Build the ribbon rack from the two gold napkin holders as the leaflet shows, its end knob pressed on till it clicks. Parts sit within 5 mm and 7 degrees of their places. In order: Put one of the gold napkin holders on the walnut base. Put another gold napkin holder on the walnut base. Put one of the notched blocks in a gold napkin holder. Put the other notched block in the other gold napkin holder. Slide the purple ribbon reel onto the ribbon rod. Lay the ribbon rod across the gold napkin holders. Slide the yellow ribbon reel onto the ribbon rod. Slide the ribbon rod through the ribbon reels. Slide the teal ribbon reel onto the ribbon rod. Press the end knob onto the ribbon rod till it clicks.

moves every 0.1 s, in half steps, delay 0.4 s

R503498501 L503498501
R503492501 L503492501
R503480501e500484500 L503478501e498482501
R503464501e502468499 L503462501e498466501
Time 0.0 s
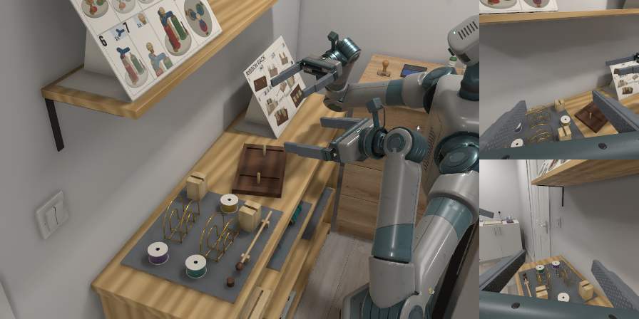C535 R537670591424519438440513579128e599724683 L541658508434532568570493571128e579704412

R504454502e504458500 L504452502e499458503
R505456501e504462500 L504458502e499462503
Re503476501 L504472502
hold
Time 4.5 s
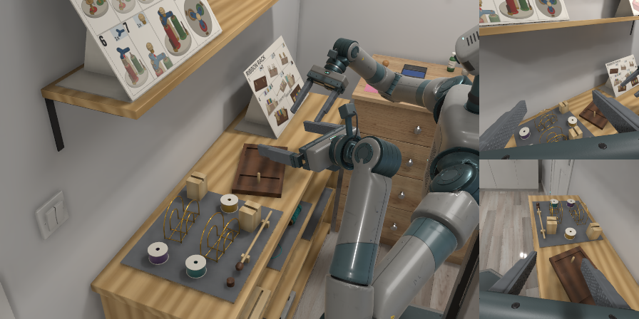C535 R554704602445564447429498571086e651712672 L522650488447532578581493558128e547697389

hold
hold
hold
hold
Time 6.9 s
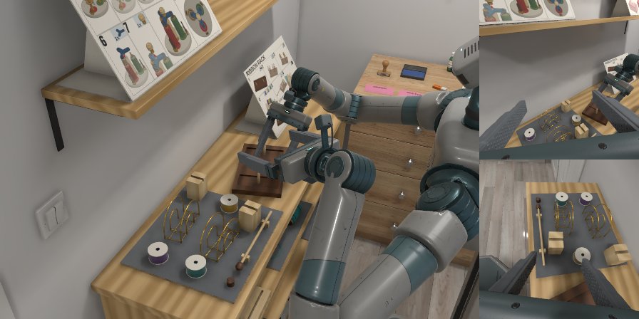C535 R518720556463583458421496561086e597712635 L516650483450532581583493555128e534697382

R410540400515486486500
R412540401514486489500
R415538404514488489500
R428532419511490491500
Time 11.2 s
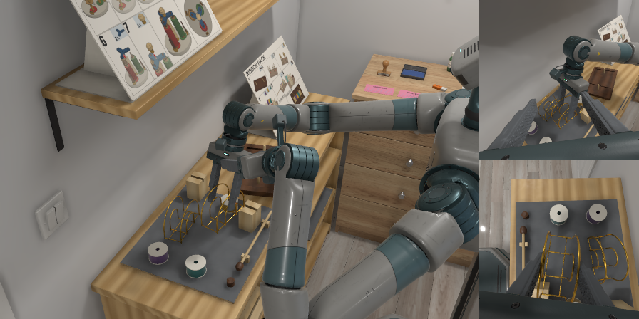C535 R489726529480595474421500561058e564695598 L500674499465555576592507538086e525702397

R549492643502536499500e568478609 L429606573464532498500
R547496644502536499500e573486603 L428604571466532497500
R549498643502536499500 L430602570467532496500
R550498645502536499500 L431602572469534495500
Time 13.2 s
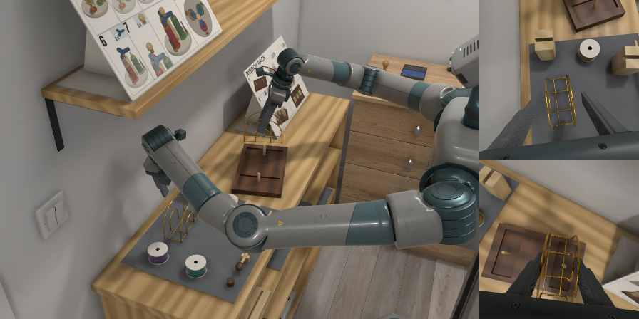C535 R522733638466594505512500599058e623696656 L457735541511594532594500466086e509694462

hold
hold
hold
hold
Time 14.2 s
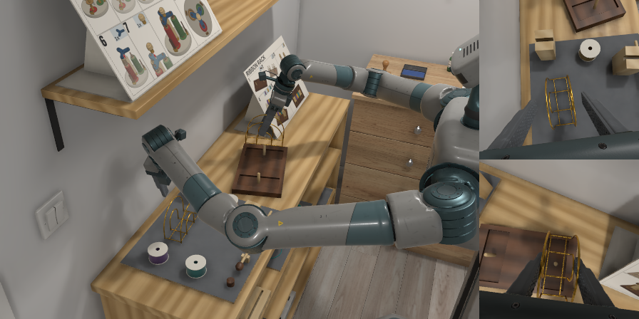C535 R522736640465594506516499599058e625697657 L457735541511594532594500466086e509694462

L503542501
L505566504
L506574506e513542513
L506570506
L506560506
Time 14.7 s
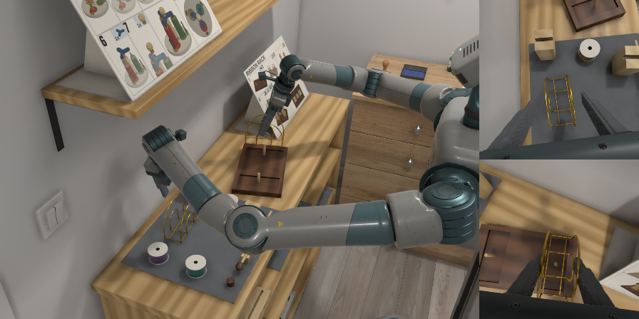C535 R522736640465594506516499599058e625697657 L457738541511594532594500466086e509695461

L505536504
L503518501
hold
L501500497502498499460
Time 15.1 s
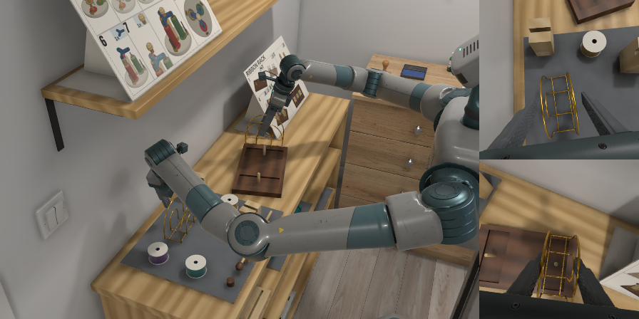C535 R522736640465594506516499599058e625697657 L458749542512594532594500466086e511702462

L502498496502498499460
L503498498500500500460
L503498498500500500490
L503498498500500500490
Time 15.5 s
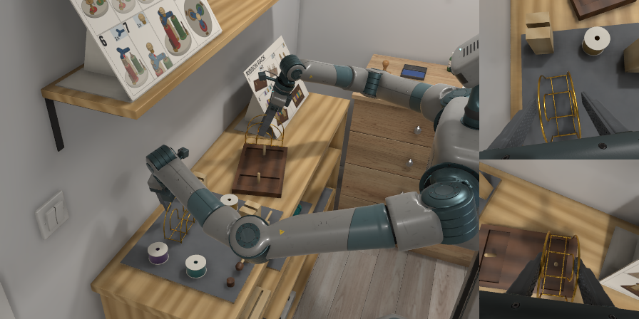C535 R522736640465594506516499599058e625697657 L458752543512594532594500466068e511703463

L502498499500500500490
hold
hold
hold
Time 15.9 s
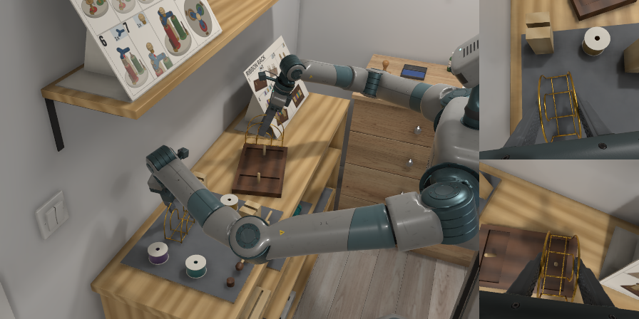C535 R522736640465594506516499599058e625697657 L458752543512594532594500466058e511703462

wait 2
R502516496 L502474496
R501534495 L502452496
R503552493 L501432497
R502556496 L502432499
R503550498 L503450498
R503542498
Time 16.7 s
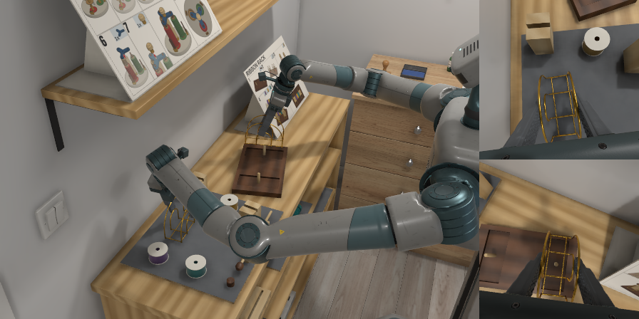C535 R522738640465594506516499599058e625698657 L458749543512594532594500466058e511702462

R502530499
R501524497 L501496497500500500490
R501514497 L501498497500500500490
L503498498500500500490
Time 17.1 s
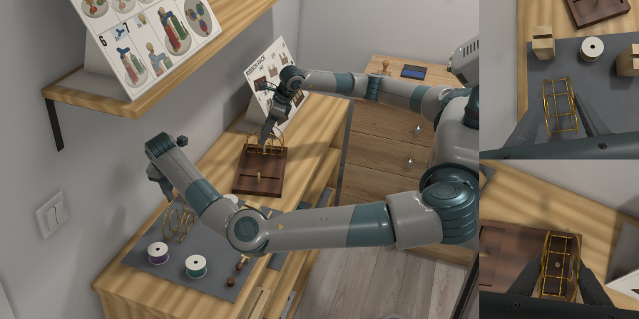C535 R523748639465594506516499599058e627702656 L458740543512594532594500466058e509697462

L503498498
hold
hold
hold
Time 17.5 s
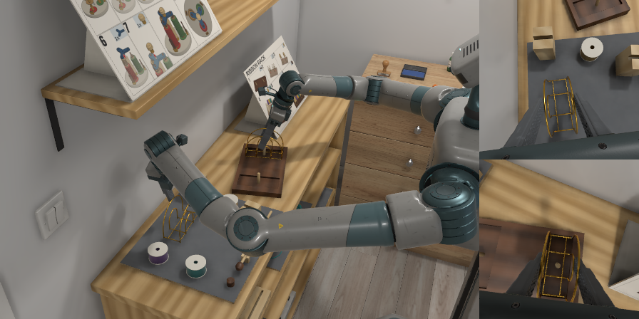C535 R523750639466594506516499599058e627704656 L458740543512594532594500466058e509697463

hold
R502498499498500501518 L515490510501508502500
R502496499 L531484521499518503500
R503482498 L550476537498530504500
R508464498 L565470550495540503500
R512442497 L572466557495546503500
R514430496 L578464560495550503500
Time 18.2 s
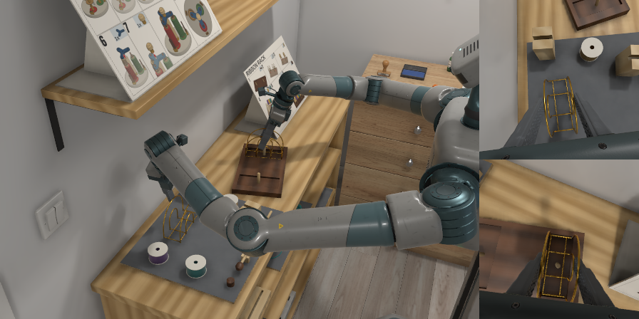C535 R523750639465594506516500599076e627704656 L460740544512594532593500463058e509697463

R514428496 L578468560496550505500
R511438496 L581474561496550505500
R509458495 L579482562497550502500e515472568
R505478497 L582490563498550501500e514472571
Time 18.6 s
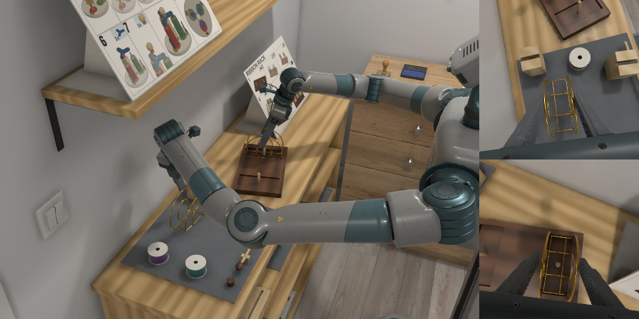C535 R524745639465594505516500599076e628701657 L468736552516595526584501445058e510693471

L580492564497550499500e519464570
L583494564499550498500e522466571
L582496563499550498500
L582498563501548497500
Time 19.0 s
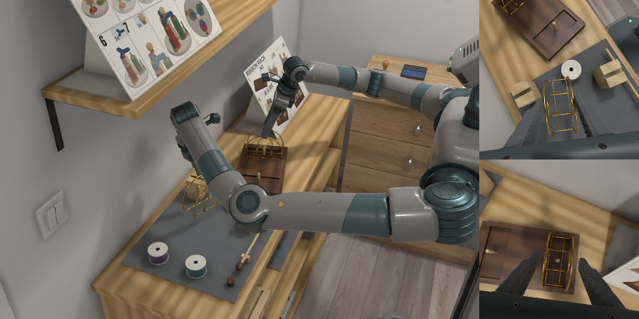C535 R525736639465594505516500599076e627697658 L481732562521596519565501424058e512690481

L582502563501550497500
L582504563501550497500
L582506563502550496500
L582508563501548495500
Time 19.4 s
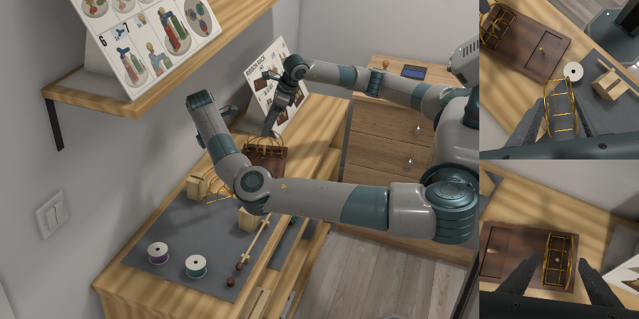C535 R525736639465594505516500599076e627697658 L495732574526596510538500408058e515685492

L579510562501548495500
L575512560501546495500e566472594
L565510550502540496500
L553506538502530496500
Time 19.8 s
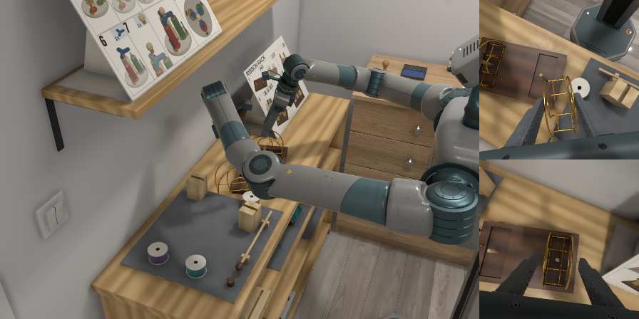C535 R525736639465594505516500599076e627697658 L506733583530595504515499401058e522683505

L535502523504518495500
L521500511
L508498502503504498500
hold
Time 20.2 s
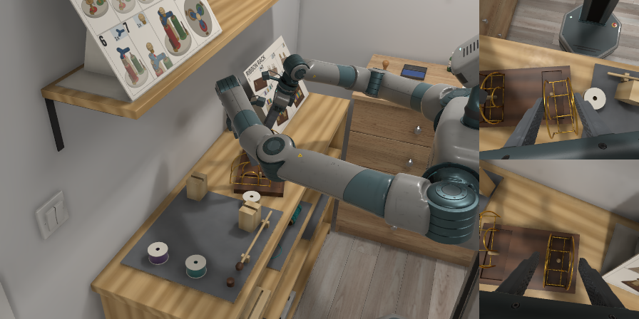C535 R525736639465594505516500599076e627697658 L517735593532595496490499400058e531679518

hold
hold
L502488496
L500478496
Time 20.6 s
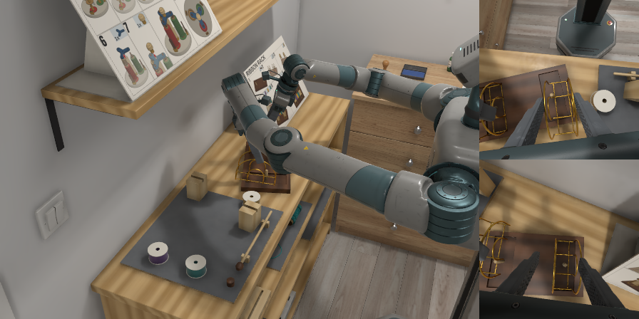C535 R525736639465594505516500599076e627697658 L520736595533594495484500401058e533679521

L499466494
L499458494
L503454493e501464506
Re496504498 L510452497501498497500
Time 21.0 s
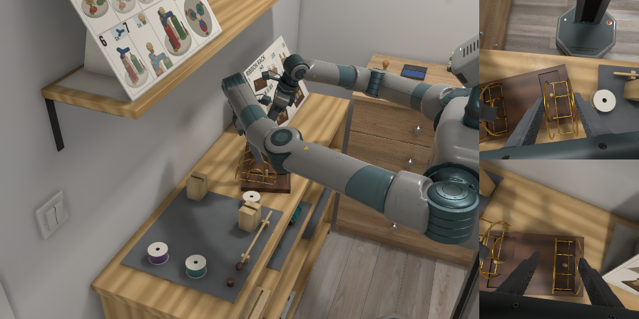C535 R525736639465594505516500599076e627697658 L520735595533594494484500401058e533678521

L526462501499492494500
L542476508497488488500e513488513
L546488522496486486500e530484534
L536494529497488488500e551478553
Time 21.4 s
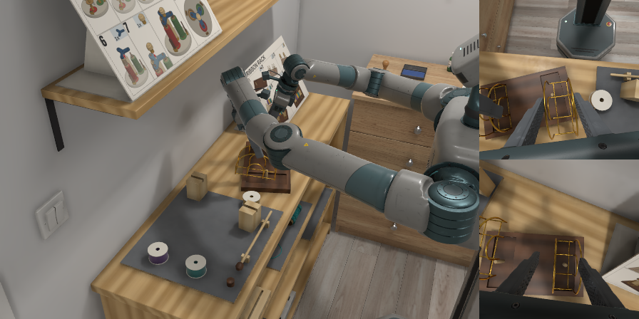C535 R525736639465594505516500599076e627697658 L521727595534594495484501401058e532674520

L524496525499490491500
hold
L507498500
hold
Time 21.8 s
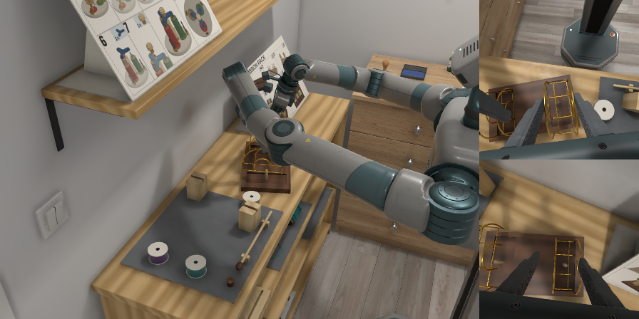C535 R525736639465594505516500599076e627698657 L527725599541591496491500400058e535671523

hold
hold
hold
hold
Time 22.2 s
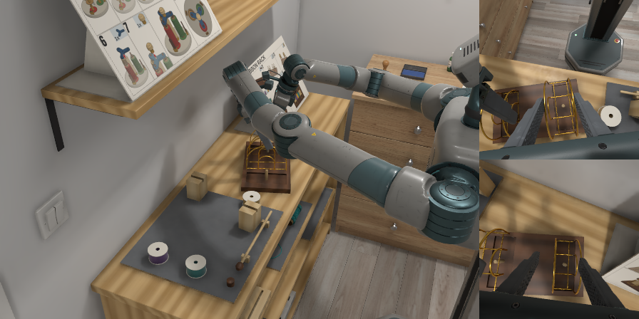C535 R525736639465594505516500599076e627698657 L527725601542591497493500400058e537671526

L505498492
hold
L505496492
hold
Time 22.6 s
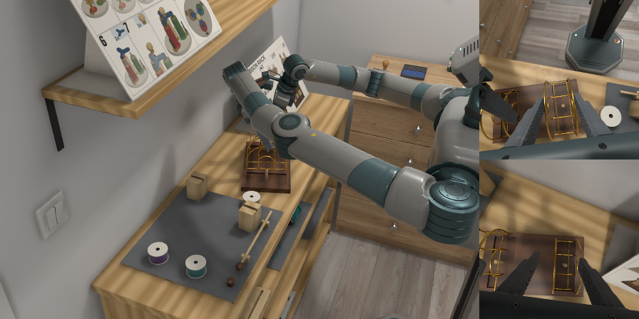C535 R525736639465594505516500599076e627697657 L527725601542591497493500400058e537671526

hold
hold
L507518491498502501500
L507536489499502503500
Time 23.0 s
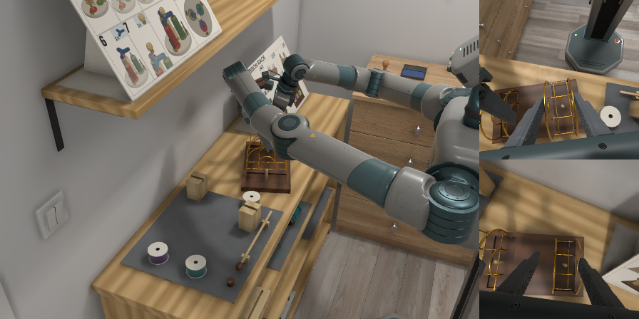C535 R525736639465594505516500599076e627698657 L528725601542591497493500400058e536671525

L507554489
L505558490499500503500
L503552493
L503544493
L502532496
